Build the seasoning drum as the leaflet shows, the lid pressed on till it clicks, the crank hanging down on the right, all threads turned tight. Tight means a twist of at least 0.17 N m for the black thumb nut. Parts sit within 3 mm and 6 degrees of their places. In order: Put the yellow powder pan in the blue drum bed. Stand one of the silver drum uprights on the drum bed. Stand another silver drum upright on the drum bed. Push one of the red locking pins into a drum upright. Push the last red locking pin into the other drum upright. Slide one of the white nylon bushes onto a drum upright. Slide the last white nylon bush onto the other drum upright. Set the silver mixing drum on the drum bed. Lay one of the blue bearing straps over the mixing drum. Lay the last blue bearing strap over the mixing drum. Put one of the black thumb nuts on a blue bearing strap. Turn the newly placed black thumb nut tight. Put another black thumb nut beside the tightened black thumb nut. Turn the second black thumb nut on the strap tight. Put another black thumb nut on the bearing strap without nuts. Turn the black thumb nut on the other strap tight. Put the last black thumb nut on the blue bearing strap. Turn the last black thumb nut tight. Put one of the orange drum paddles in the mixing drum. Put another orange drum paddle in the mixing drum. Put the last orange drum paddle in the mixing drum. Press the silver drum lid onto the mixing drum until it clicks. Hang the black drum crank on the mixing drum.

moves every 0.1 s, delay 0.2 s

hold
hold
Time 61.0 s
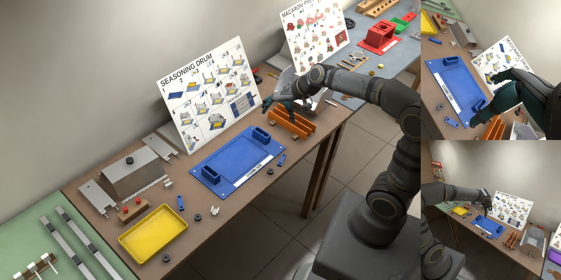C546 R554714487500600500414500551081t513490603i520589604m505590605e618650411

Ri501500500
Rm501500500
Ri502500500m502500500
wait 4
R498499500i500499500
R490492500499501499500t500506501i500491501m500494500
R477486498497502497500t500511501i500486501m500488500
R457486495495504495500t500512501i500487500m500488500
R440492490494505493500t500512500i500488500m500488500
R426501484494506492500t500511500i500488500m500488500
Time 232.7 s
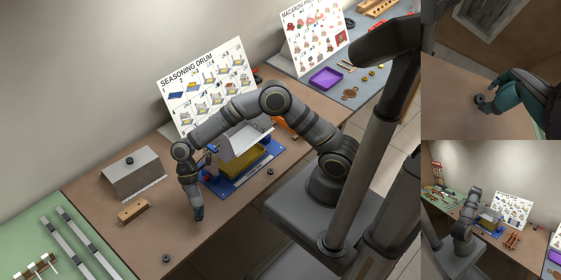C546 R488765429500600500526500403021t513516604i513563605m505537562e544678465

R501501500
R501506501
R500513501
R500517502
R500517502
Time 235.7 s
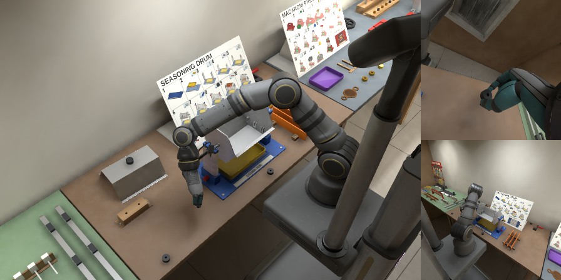C546 R488751433500600500515500401010t512524604i513555605m505537555e550671465

R511436562500522499500t501511497i501490497
R512444569500521500500t501512497i502488497
R512458572500520500500i502488496
R512472570500517500500t502513496i502487496
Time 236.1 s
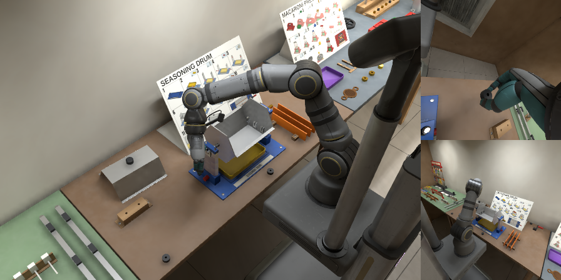C546 R491729449500600500493500400010t513524604i513555605m505538553e563661464

R510492559500513499500
R507506544500509499500
R505512527500506499500t501509498i501492498
R503510515t501505499i501495499
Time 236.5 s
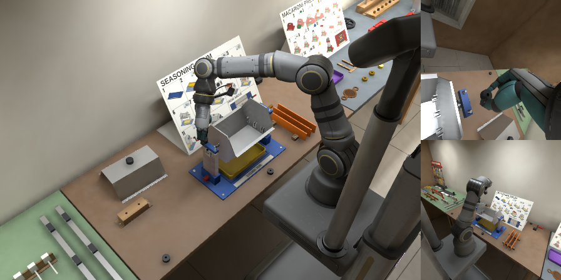C546 R494721469500600500476500403009t513524604i513554605m505538553e569659466

R502506507500502500500m500500501
Rt501506499
hold
hold
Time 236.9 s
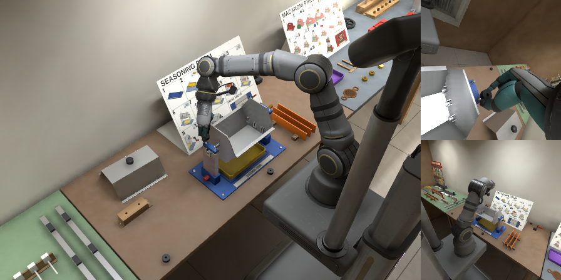C546 R495724474500600500472500404010t513523604i513555605m505538553e569660469

hold
R500501501
R500503501
R501505501
R501506501
R501506501
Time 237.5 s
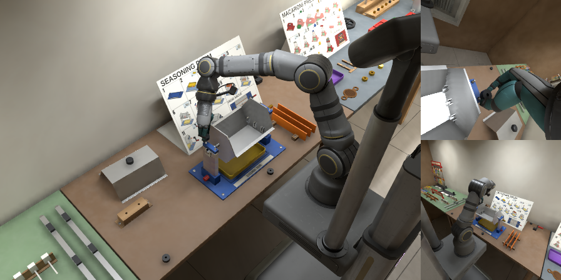C546 R495725474500600500471500404010t513523604i513555605m505538554e569660469

R501506501
R500505501
R500505501
R500504501
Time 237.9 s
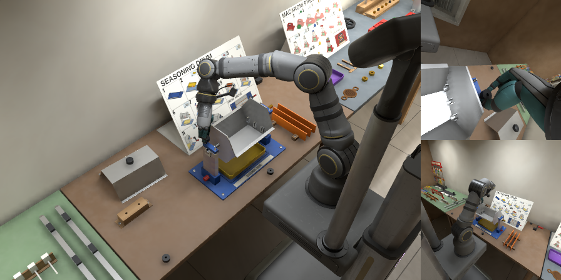C546 R495726475500600500471500404010t513523604i513555605m505538554e569660469

R500504501
hold
Ri500493498m500500501
Rt501508498i500492498
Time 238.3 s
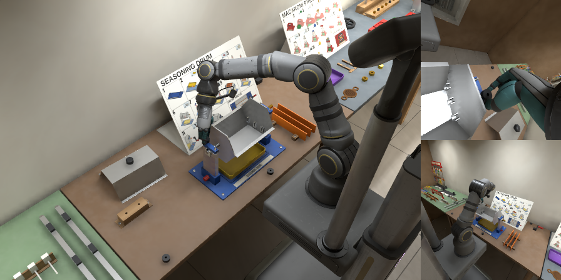C546 R495728475500600500472500404010t513524604i513555605m505538554e568661469

Rt501509498i501491498m500500499
Rt502511497i502490497
Rt501512497i502488497
Rt501513496i502487496
R501501501
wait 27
R501501500501509501500
R501501500501519501500
R501501500500539500500
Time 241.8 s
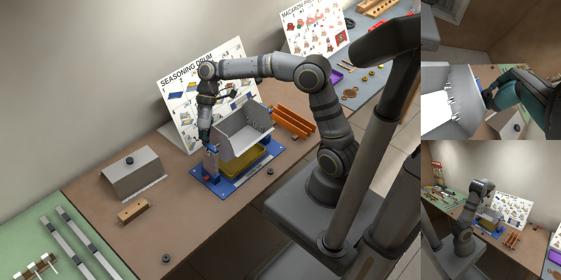C546 R495728475500600500471500404009t513525604i513555605m505538553e568661470

R501501500500556500500
R500501501500570500500
R501501501500576500500
R501501501500574501500
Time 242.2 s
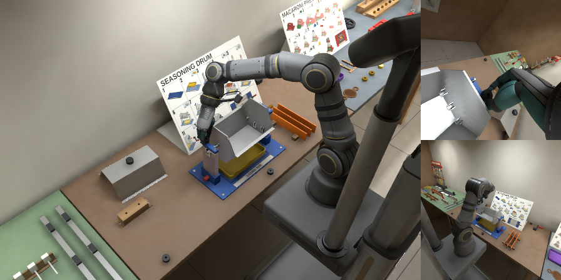C546 R495728474500600500444500417009t512525604i513554605m505538553e574656464

R502501502500570501500
R501501502500563501500
R501501501500556501500
R500501500500550502500
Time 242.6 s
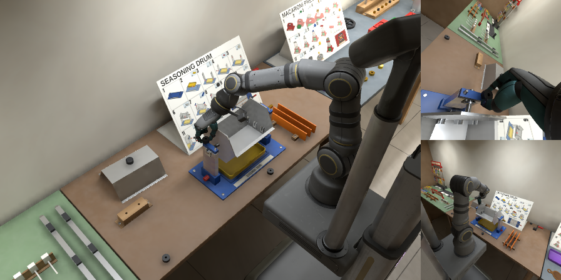C546 R496728474501600501402501481009t511525604i513554605m505538553e584651449

R499501500500547502500t504512497
R500501499500547501500
R499501500500549501500
R500501501501551500500
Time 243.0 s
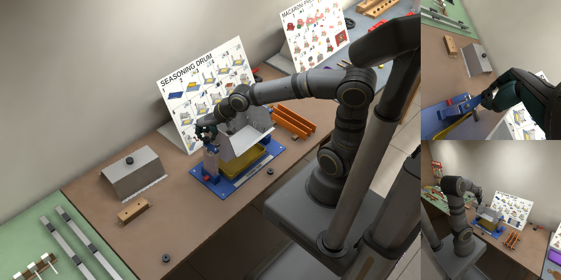C546 R496728475501600500407501537009t511525604i513555605m505538553e588650442

R500501502501559501500
R499500502502567501500
R499500502502575501500e449518555
R499500502502578501500
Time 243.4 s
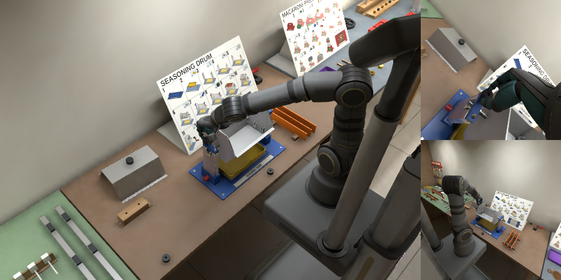C546 R496728474501600499438502578008t512525604i513555605m505538553e585650444

R500500502502580500500
R500501502502580499500
R501501501501580498500
R501502501501579498500e448536503
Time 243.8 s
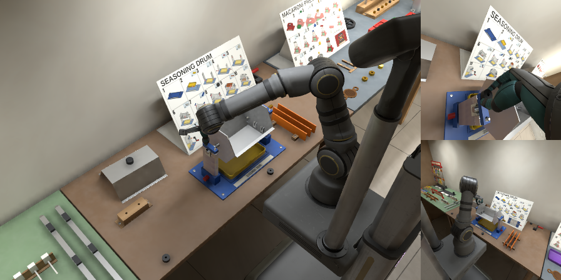C546 R495728474498600499512502599009t512525604i513554605m505538553e570656459

R502502501500579498500e456532493
R501501501500578499500e463528487
R500501500500568499500t504513496e472523487
R500501500500555499500e478517485
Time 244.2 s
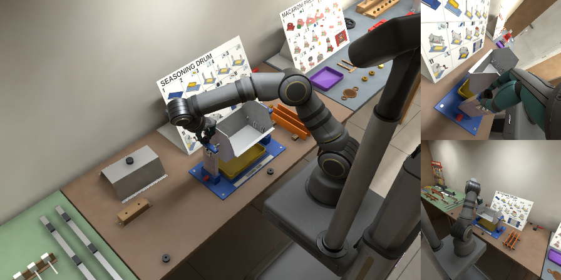C546 R496728475499600500582501557009t512525604i513554605m505538553e553667462

R500500500500538499500e485511484
R500500501500522500500
R500500501
hold
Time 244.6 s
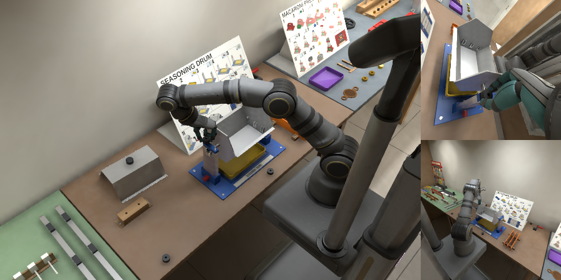C546 R496728474500600500600500496009t513524604i513554605m505538553e546672457

hold
hold
hold
R500501501499498499500t503511497i501491497
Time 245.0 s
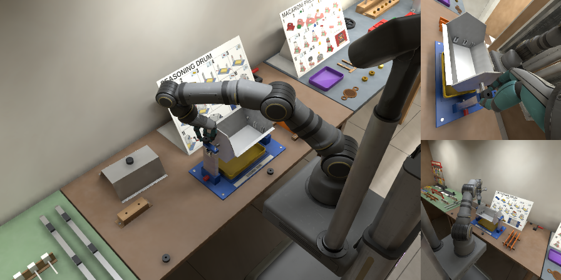C546 R496728474499600501599501487009t513524604i513554605m505538553e545673455

R499501501499494499500t501504499i500496499
R499501501499486499500t500499500i500501500e498499490
R500500501500475499500
R500500501500457500500t500498500i500501500
R500500501500441500500t500497500i500501500
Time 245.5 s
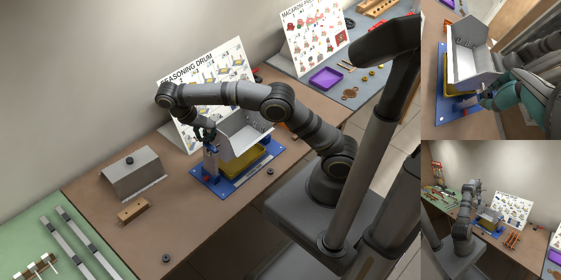C546 R495728474500600500600500495011t513523604i513556605m505538553e544673455

R500499501500429500500t500497500i501502500
R501499500500423500500
R501498500500420500500t500498500i500502500m500499503
R501498500500419500500
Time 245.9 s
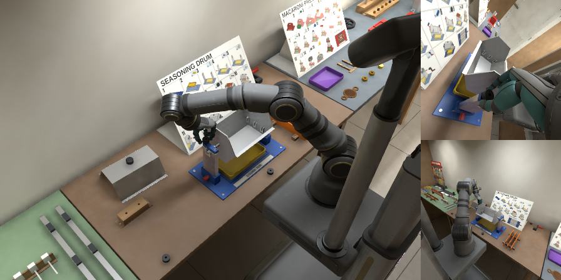C546 R495729475500600499586500551015t513521604i513558605m505538553e549667449

R501498500500419500500
R501499500501420500500m500500502
R501499500500420500500t500499500m500500504
R501500500500421501500m500500505
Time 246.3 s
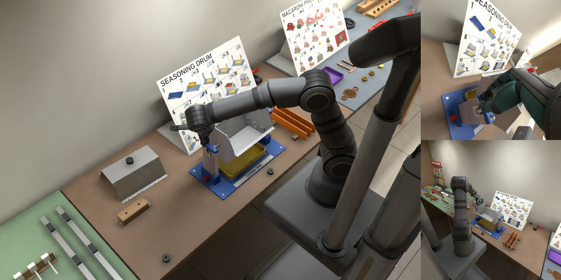C546 R495728475500600499518501598016t513519604i513559605m505537556e565656445

R501499500500428501500i500501500m500500504
R501499500500437501500
R501499501500444501500m500500502
R500498502500449501500
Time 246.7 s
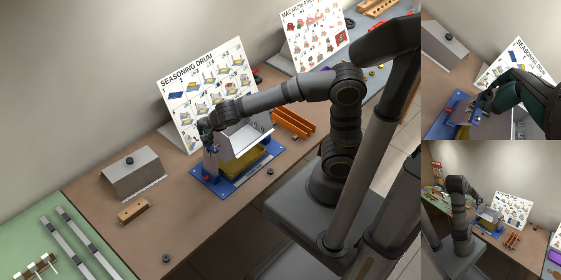C546 R495729474502600499440502580017t513519604i513560605m505536561e582651444

R499498503500453502500
R499498503500455502500
R499498503500454502500
R499498503500450501500
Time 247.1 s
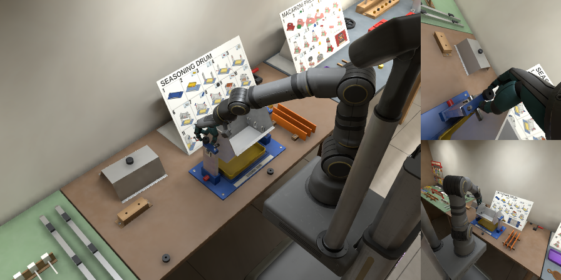C546 R496729474502600499407502538017t513519604i513561605m505536562e588650444

R498498501499445501500
R497498501499438502500
R497498501498430502500
R498498501498424502500
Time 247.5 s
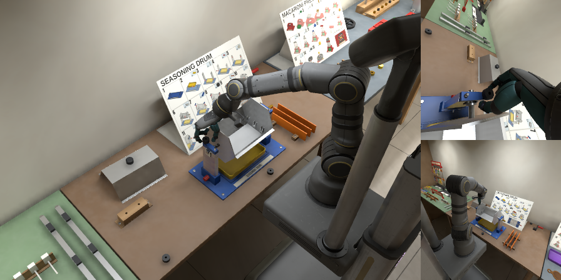C546 R496729475503600500401503487017t513519604i513561605m505536562e585650447

R499499501498421502500
R501500501498420501500
R502500501499419500500
R502500501499420500500
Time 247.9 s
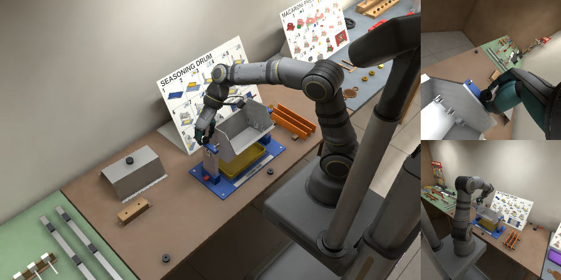C546 R495728474501600501439501421017t513519604i513561605m505536562e571654453

R501500501499420499500
R501501501499420499500
R501501501499420499500
R501500501500427499500
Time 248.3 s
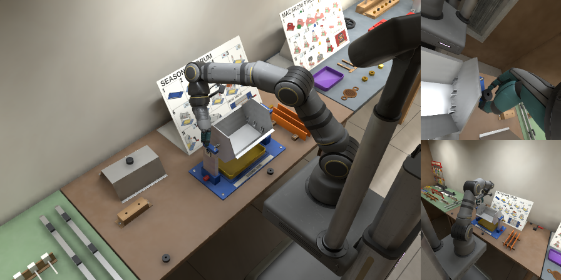C546 R495728474500600500520500402017t513519604i513561605m505536562e555665461

R501500501500439499500e483518497
R501499501500457500500e493510502
R501499501500475500500
hold
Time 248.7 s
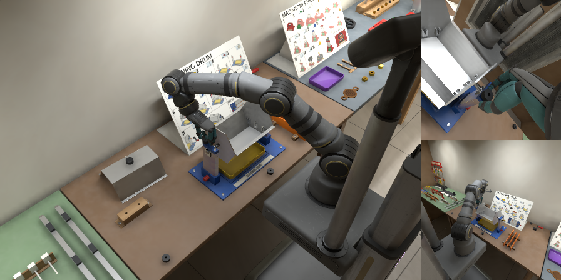C546 R495729474500600500581500442017t513519604i513561605m505536562e546674461

hold
hold
hold
hold
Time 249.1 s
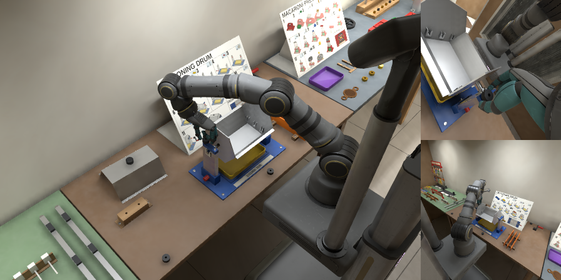C546 R495728475500600499589500455017t513519604i513561605m505536562e545675462

R500499500501502500500t500503500i500498500
R500498500501505500500t500504500i500496500
R500498501501514500500t500504500
R500499501500525500500t500503500i500496500
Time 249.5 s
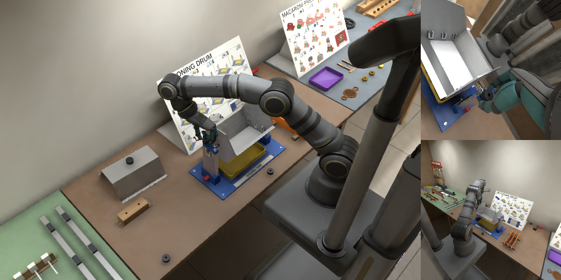C546 R495728474500600500589500454016t513520604i513560605m505536562e545675462

R501499501500543500500t500503500i500496500
R501500501500559500500t500503500i500501500
R501499501500571500500i500496499m500500499
R500499501499577501500t501508498i501491498m500500498
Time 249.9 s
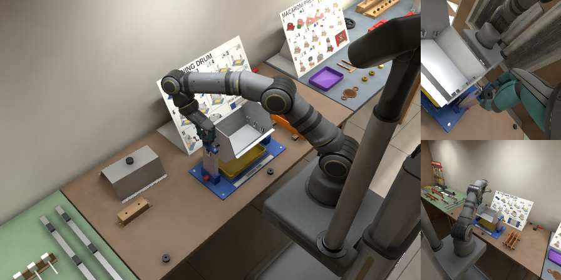C546 R495728474500600501573500431011t513523604i513557606m505536562e547674464

R500499501499579501500t501512496i501487496m500500497
R501499501499580501500m500500497
R501498501500581501500t502512496i502487496m500500497
R501498502500581501500i502488497m500500497
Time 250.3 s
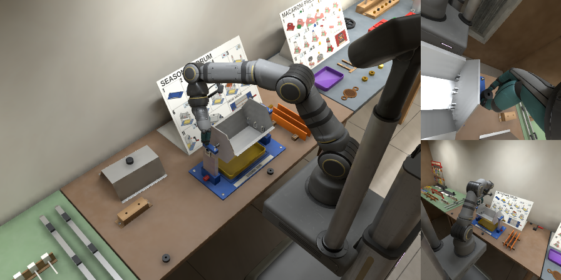C546 R495728474500600501502501400008t512525604i513555605m505536560e557665465

R501498502500581501500
R501499501500579501500m500500497
R501499501500574501500
R501499501500568501500
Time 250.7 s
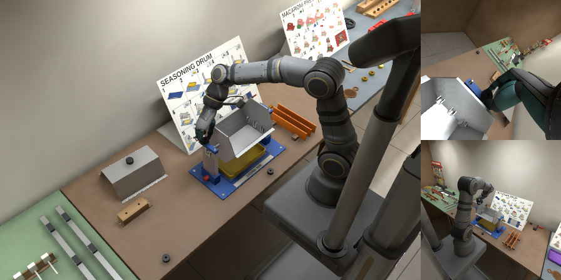C546 R495728474501600501426501433008t513525604i513554605m505536557e572655456

R501499502500561501500m500501498
R500499501500554501500
R500499501501549501500
R499499500501546501500
